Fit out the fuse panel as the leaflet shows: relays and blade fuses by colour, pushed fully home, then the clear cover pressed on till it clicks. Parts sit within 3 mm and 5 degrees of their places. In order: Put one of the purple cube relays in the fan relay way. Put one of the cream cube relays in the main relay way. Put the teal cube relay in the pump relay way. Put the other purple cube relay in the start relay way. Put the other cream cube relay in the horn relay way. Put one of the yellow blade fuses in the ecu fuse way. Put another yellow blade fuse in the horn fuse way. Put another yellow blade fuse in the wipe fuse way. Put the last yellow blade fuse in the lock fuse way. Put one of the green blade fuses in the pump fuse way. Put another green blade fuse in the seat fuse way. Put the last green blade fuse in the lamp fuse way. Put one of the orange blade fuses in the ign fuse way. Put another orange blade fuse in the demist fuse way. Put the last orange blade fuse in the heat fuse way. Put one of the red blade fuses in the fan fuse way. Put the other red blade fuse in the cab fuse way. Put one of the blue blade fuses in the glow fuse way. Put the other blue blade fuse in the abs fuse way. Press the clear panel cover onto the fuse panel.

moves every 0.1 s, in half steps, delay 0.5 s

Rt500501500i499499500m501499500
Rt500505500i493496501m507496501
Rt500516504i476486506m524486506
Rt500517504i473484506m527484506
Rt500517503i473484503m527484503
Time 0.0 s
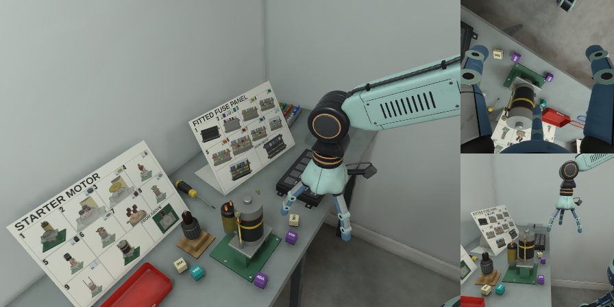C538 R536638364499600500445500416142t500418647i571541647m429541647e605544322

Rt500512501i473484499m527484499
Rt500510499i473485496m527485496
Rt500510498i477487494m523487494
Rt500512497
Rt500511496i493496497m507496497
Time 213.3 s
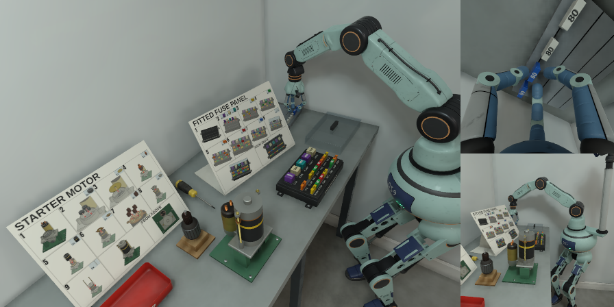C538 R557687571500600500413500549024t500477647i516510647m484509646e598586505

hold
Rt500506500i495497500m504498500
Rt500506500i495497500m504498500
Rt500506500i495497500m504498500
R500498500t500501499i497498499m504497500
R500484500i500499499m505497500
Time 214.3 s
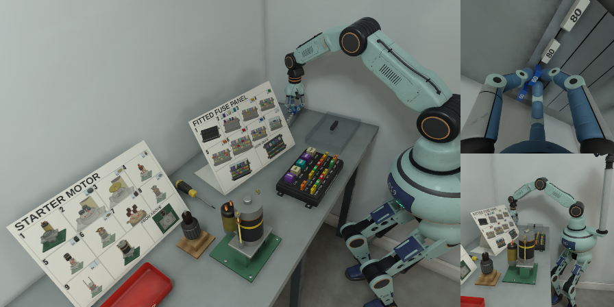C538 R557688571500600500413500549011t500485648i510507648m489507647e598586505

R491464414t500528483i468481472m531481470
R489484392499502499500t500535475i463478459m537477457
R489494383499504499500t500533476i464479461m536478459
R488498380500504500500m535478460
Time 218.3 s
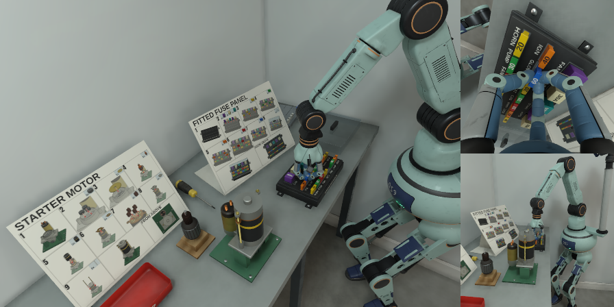C538 R546681440502600504421499561001t500488645i506504644m496504644e604555441

R500528500i465478462
R500528500
R500524500
R500510500
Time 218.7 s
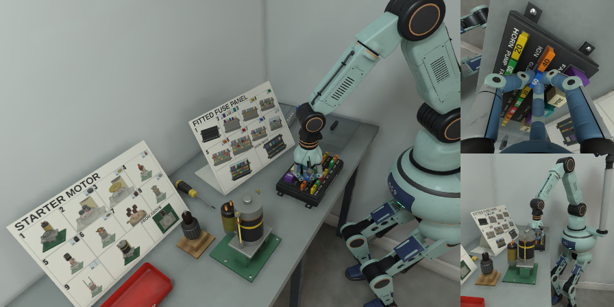C538 R546684440502600504421499561001t500489644i506505644m496505644e602557441

R500498500
R500496500
hold
hold
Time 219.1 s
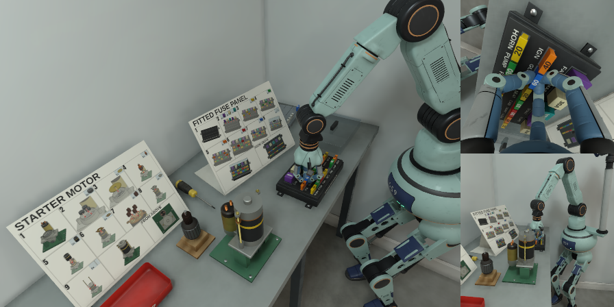C538 R546685440502600504421499561000t500489643i505505644m496505644e602557441

Rt500497500i494495495m507493493
Rt500495500i511505502m487505502
R500498500t500495499
Rt500499498
Rt500501499i506503502m491503502
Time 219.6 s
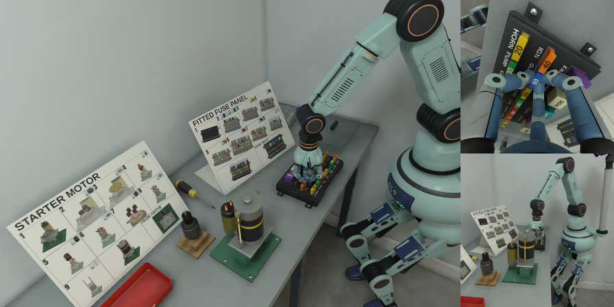C538 R546684440502600504421499561001t500488644i506505644m496505644e602557441

Rt500501502i502501501m497501501
Rt500500503
Rm501500500
hold
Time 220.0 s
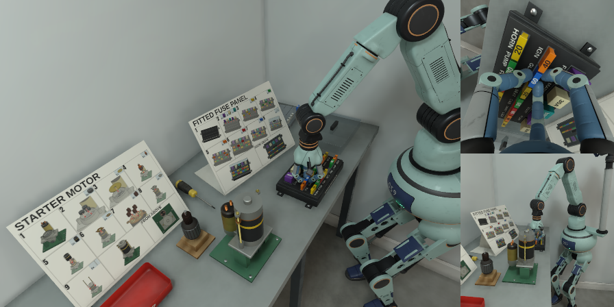C538 R546684440502600504421499561018t500483643i515509646m486509646e602556441

Rt500500501
Rt500499501
hold
R500498500t500496501i502501500m499501500
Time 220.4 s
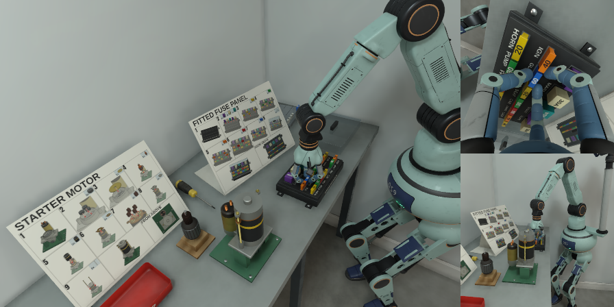C538 R546684440502600504421499561021t500483646i517510647m483510647e602556441

R500482500t500496500
R500468503
R503464521m499500500
R506468545
R510482579500498500500
R513494605500496500500
R516500621500496500500
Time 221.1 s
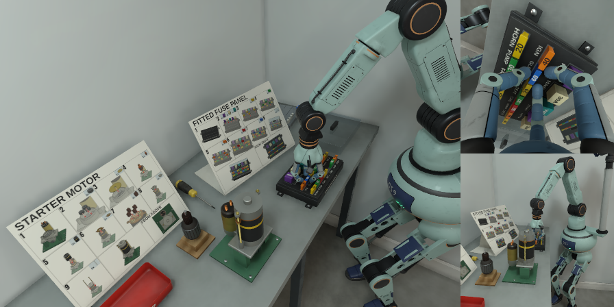C538 R547680441502600504421499561026t500479647i518511647m482511647e605555442

R516502627500496500500
R517502625500496500500
R517500625500496500500
R516500627500496500500
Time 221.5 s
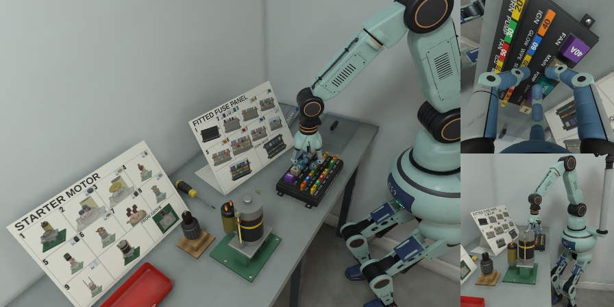C538 R548676457502600504420499560026t500479646i519511647m482510647e609553446

R515502628500496500500
R516502627500496500500
R517500625500496500500
R516500627501496501500
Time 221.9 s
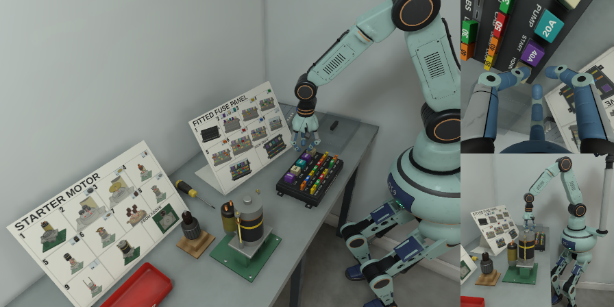C538 R551676484501600503418500558026t500479646i519511647m482510647e608554455

R515502625501496501500
R516502627500496500500
R516500627500496500500
R516500627500496500500
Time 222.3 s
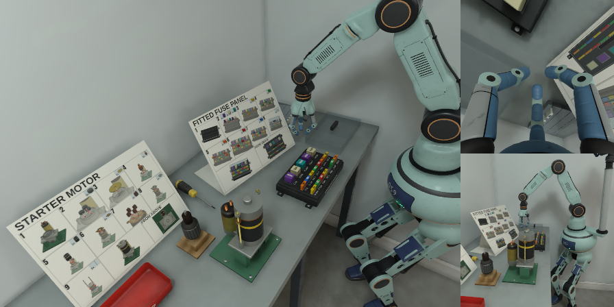C538 R555676512501600501417500555026t500479646i519511647m482510647e604558468

R517502625500496500500
R517502625501496501500
R515502622501496501500
R512508610
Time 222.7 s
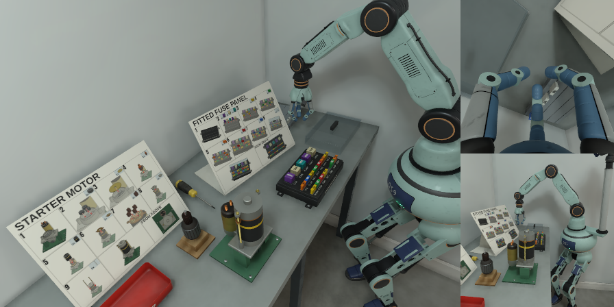C538 R558676540501600500415500553026t500479646i519511647m482510647e602565483

R512516589500498500500
R507526552
R503530521
R499520504
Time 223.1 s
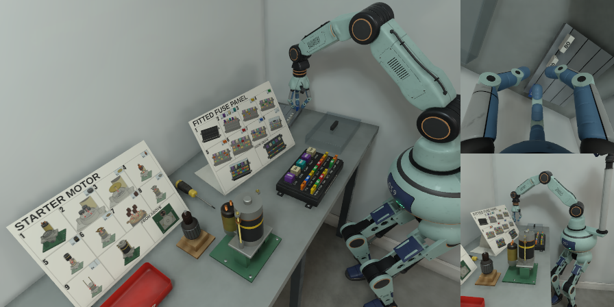C538 R561676567500600500413500550026t500479646i519511647m482510647e602578500

hold
R500502500501500501500
hold
hold
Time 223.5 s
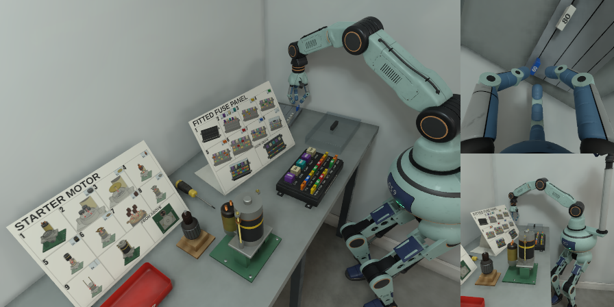C538 R562681580500600499413501549026t500479646i519511647m482510647e602588510

R500510500
R500522500
R501528499
R501526499
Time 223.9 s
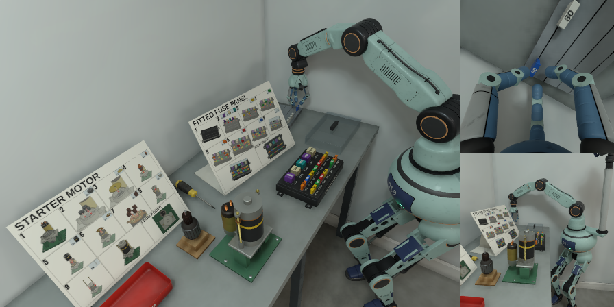C538 R562682580500600500413500549026t500479646i519511647m482510647e602588510

R500516500
hold
hold
hold
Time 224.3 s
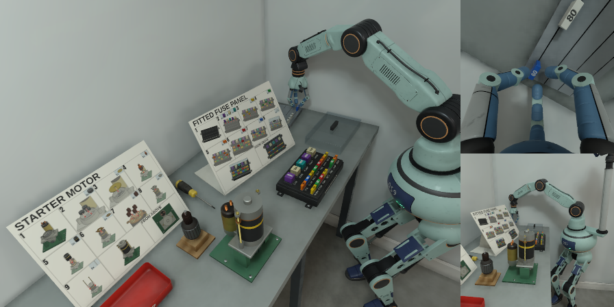C538 R562686580500600500413500549026t500479646i519511647m482510647e601590510

Rt500505500i495497500m505497500
hold
Rt500505500m505497500
Rt500505500i495497499m505497499
Rt500505500i495497500m505497500
Rt500499500m503498500
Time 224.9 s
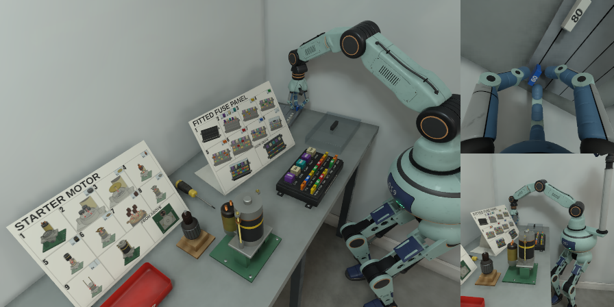C538 R562688580500600500413500549026t500479646i519511647m482510647e601591511

Rt500499500i495497500m500500499
Rt500499499i494496499
Ri494496499
Ri497497499
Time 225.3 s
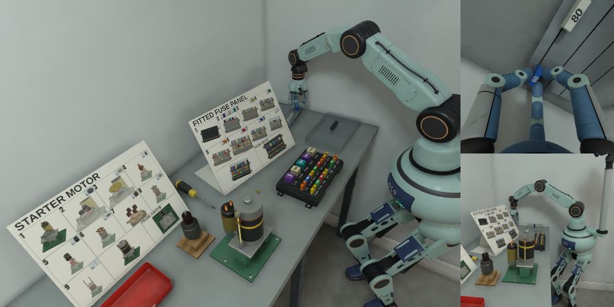C538 R562688580500600500413500549014t500485647i513508647m487507647e601591511

Rt500515492i484490488m516490490
Rt500528483i470482471m531482475
Rt500535475i463477457m537478462
Ri465478459
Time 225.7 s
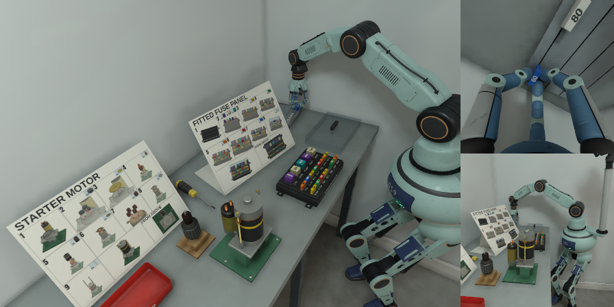C538 R562688580500600500413500549011t500483647i508506647m488507646e601591511

R500490500i465478460m534480465
R500472500
R500448494t500531477
R500426482
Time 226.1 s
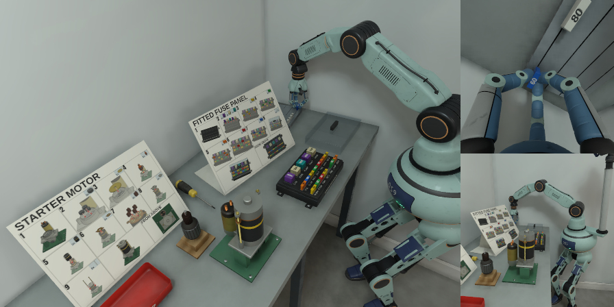C538 R562688580500600500413500549002t500487645i504504645m493504643e601591511

R500426455
R502452416500502500500
R502480389499504499500
R502494377499504499500
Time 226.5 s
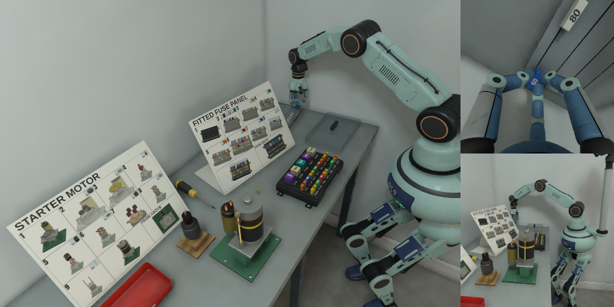C538 R562684580500600500413500549001t500488645i503504645m494505643e602588509

R504498372499504499500
R505498371499504499500
R504500372499504499500
R504500372499504499500
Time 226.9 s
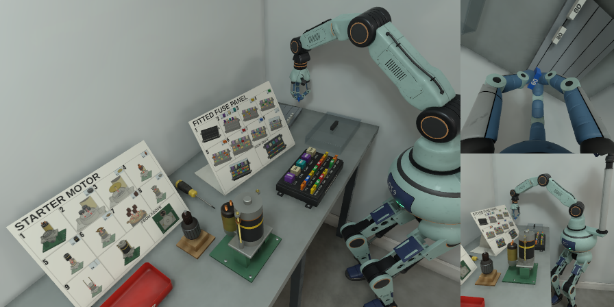C538 R563671567499600501413499550001t500488645i503504645m494505643e604572496

R504500372
R504500372499504501500
R504500372
R504498372499504499500
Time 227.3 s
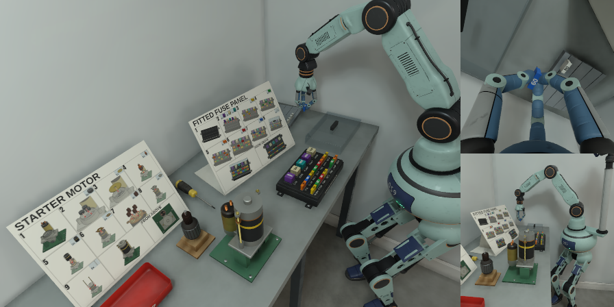C538 R564671539500600501415500553001t500488645i503504645m494505643e607560477

R502498371499504499500
R502500371497504500500
R502500374497504500500
R502500374497504500500
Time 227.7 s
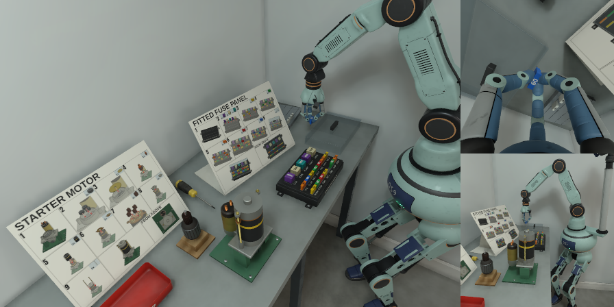C538 R566671511499600501417499555001t500488645i503504645m494505643e614552461

R501500381497504500500
R499500392
R500506422499502499500
R500518457
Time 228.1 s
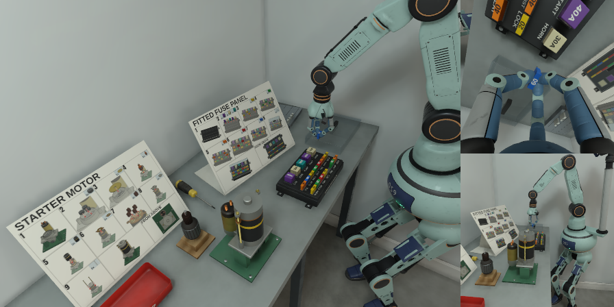C538 R567671482500600501418499558001t500488645i503504645m494505643e622547450

R499520483
hold
R499502499
hold
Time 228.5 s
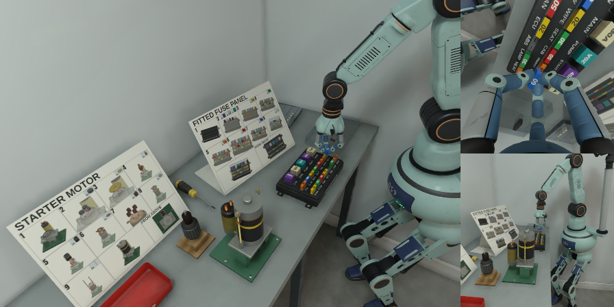C538 R568671458500600501420499559001t500488645i503504645m494505643e627546445

hold
hold
R500508500496500504500
R500516500492498506500
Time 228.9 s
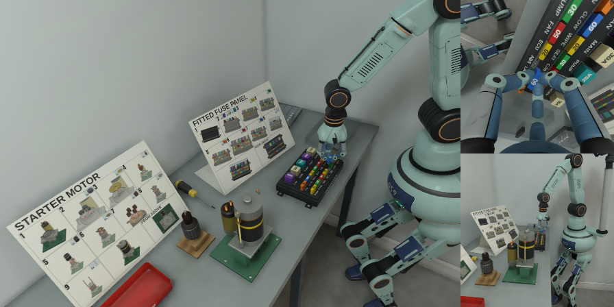C538 R568674454500600500420500560001t500488645i503504645m494505643e625546445

R500524500489496509500
R500530500489496512500
R499524501492498509500
R501516501
R500510500
